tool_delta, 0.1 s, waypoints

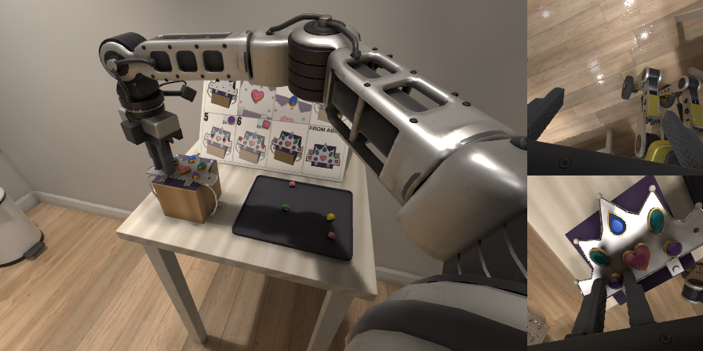R -206 305 406, 0 100 0, 82 0 -57, 21. L -419 99 -143, 0 100 0, 78 0 63, 110. Base. Head -39 39. Camera 1189, 0 63 78, 100 0 0

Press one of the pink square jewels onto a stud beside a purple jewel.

R500500501500499501501 L500500500 B500500500 E504500
